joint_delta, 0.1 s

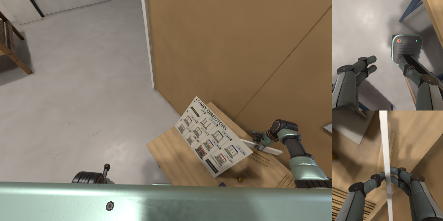R joints 6 38 62 40 -74 1, 404 -547 111, 0 0 -100, 95 -32 0, 6, tips 0 -12 145, 12 11 147, -12 12 146. L joints -51 4 139 1 -87 91, 151 251 201, 0 3 -100, -4 -100 -3, 49, tips 0 34 146, 12 -32 146, -12 -32 146. Torso joints 883. Base. Camera 121 -2 902, 55 1 -83, 2 -100 0

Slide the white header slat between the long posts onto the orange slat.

R507471533465476367494t500523487i500481491m500482492 L499500500500501500501t500500500i500500500m500500500 B500500500
